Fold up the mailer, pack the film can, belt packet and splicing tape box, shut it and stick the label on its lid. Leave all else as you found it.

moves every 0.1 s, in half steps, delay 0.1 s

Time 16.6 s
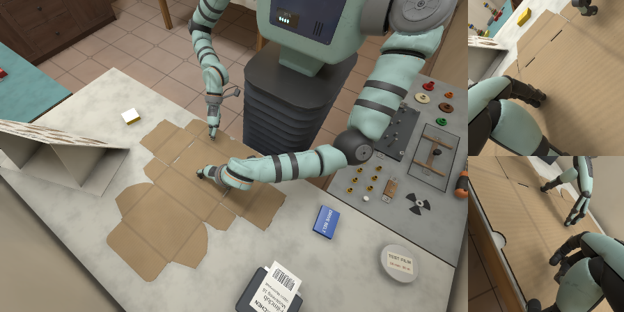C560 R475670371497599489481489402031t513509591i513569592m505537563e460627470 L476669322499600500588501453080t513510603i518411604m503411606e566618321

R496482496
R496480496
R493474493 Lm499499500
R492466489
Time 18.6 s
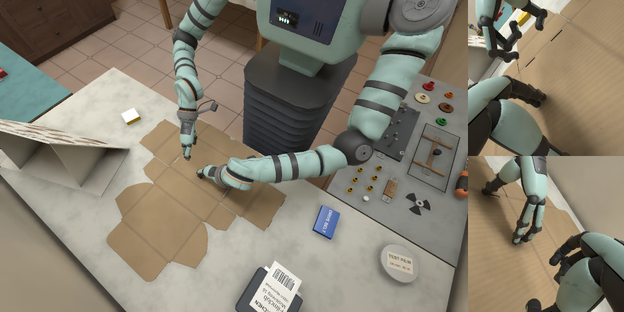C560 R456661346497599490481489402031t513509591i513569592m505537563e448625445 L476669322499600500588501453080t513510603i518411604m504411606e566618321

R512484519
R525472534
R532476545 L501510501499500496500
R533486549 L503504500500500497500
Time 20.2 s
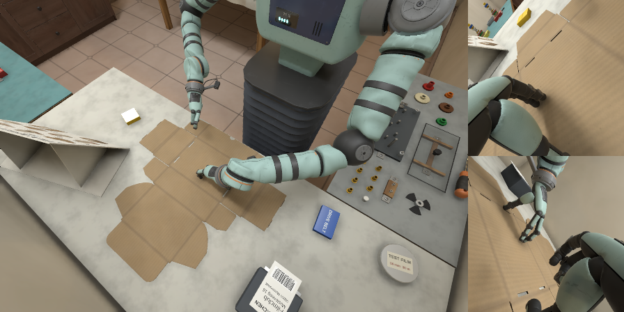C560 R459658371487589457503457410031t513509591i513569592m505537563e453615482 L476669322499600501588501453080t513510603i518411604m503410605e566618321

hold
Lm499500501
hold
R503496500
Lm500500501
hold
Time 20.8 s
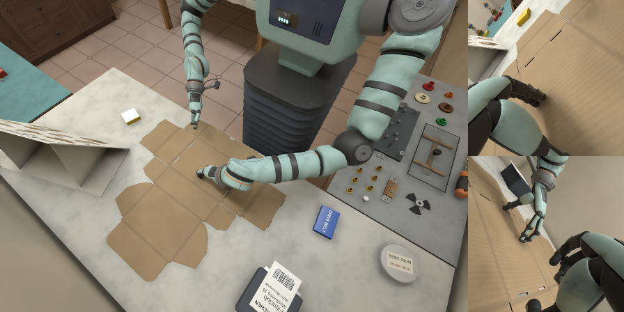C560 R459658371487589457503457410031t513509591i513569592m505537563e453615482 L476669322499600500588501453080t513510603i518411604m503410605e566618321

hold
R513474502506502497500 Lm500501501
R527454502511506495500
R542474504521512491500
R552504505527516488500 L503502500
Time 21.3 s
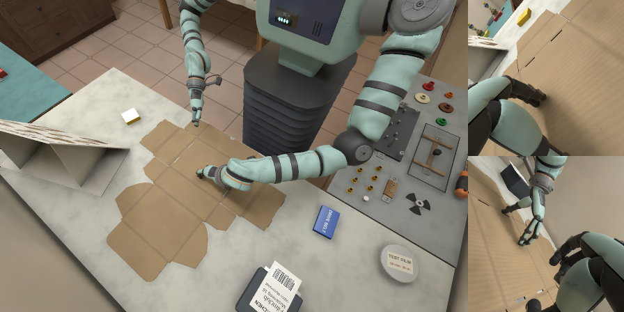C560 R461653371488591461500461408031t513509591i513569592m505537563e452614481 L476669322499600500588501453080t513510603i518411604m503410605e566618321

R558518508529516486500
R558524508529516486500
R545544507523512489500 Lm500501501
R530560505516508493500
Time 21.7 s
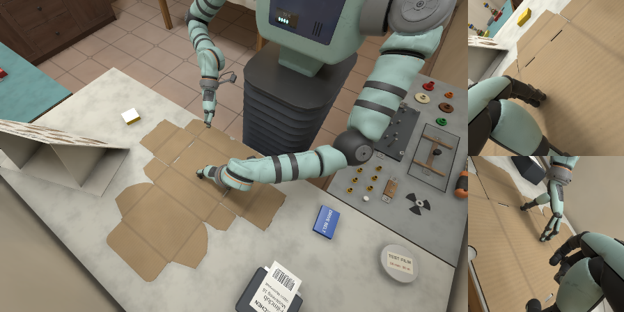C560 R472656373494598479487478403031t513509591i513569592m505537563e458624475 L476669322499600501588501453080t513510603i518411604m503410605e566618321

R514540503509504497500
R504512502
hold
hold
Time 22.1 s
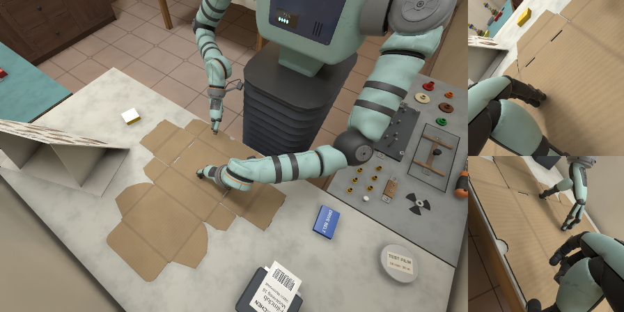C560 R477666374497599489481489402031t513509591i513569592m505537563e463628473 L476669322499600501588501453080t513510603i518411604m503410605e566618321

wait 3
R500498500
hold
hold
R499506499501500499500 L501508501497500494500
R496516496 L501514501496500493500
R494520494
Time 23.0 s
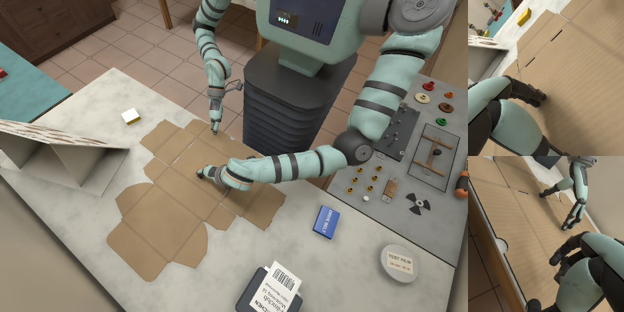C560 R477667374497599490481490402031t513509591i513569592m505537563e463628473 L475669322500600500588500453080t513510603i518411604m504410605e566618321

R494518494499502499500
R493510493
R493502493
R496500496 L503514500
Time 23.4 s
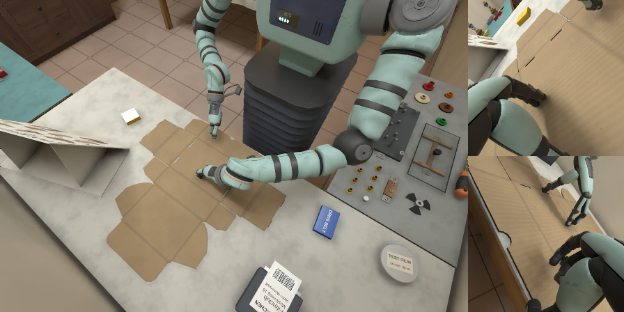C560 R476670373498599490480489403031t513509591i513569592m505537563e463629472 L476669322499600500588501453080t513510603i518411604m504410605e566618321

hold
R500502500
R499504499
R497502497 Lm499502502
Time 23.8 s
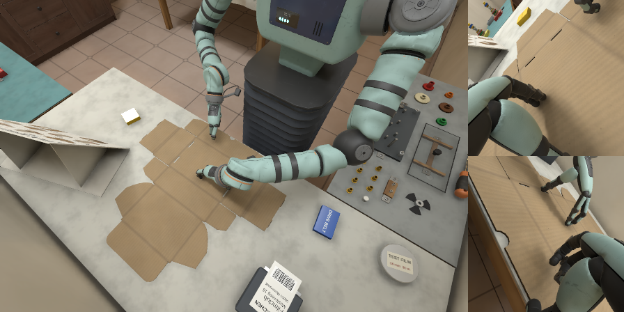C560 R475671372498599489480489403031t513509591i513569592m505537563e463629471 L476669322499600500588501453080t513510603i518411604m504410605e566618321

R496500496e489498491
R496500493e489498491
R496498493e496500493
hold
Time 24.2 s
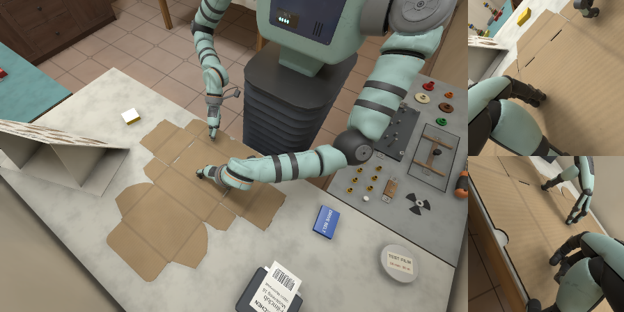C560 R475672371498599490480489403032t513509591i513569592m505537563e462629470 L476669322499600500588501453080t513510603i518411604m503410605e566619321

hold
R499492499
R497486497 Lm500502502
R497486497
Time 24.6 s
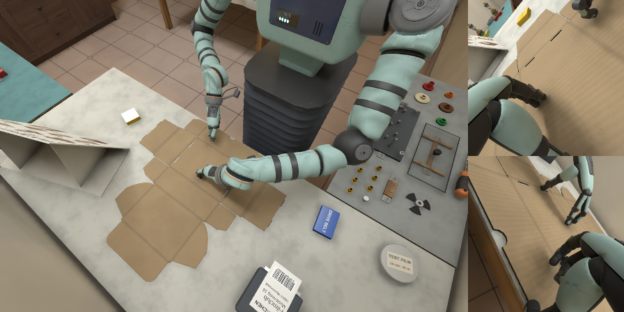C560 R475671371498599489480489403032t513508591i513569592m505537563e461629470 L476669322499600500588501453080t513510603i518411604m503410605e566618321

R497486497t499502500
R496482496t500501500
R496478496
R495474491
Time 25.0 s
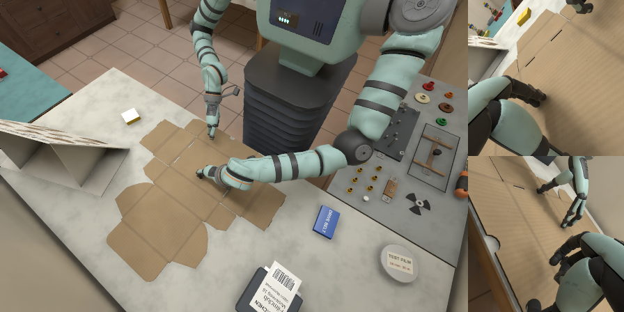C560 R474668370498599489480489403031t513509591i513569592m505537563e460628469 L476669322499600500588501453080t513510603i518411604m503410605e566618321

R492468489
R486462483
R481460474
R473462463
